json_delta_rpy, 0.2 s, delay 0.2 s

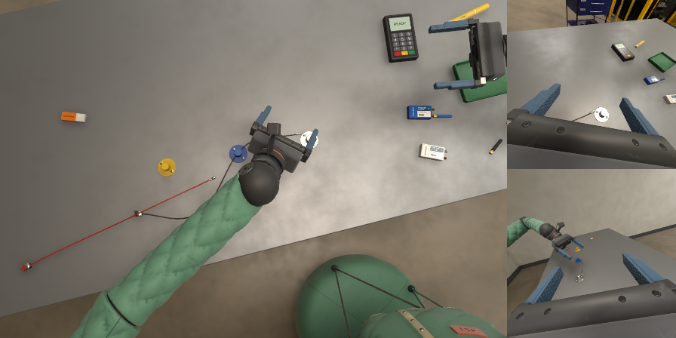R 741 -2 1106, 4 99 -13, 100 -3 4, 110. L 653 306 996, 70 -43 -57, -53 -85 0, 110. Camera 425 409 1951, 13 -1 -99, -9 -100 0

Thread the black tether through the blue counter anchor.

{"right": {"position": {"x": 0.3, "y": 0.0, "z": -0.2}}, "left": {"position": {"x": -2.6, "y": -0.7, "z": 3.2}, "rotation": {"roll": 0.2, "pitch": 0.0, "yaw": 0.4}}}
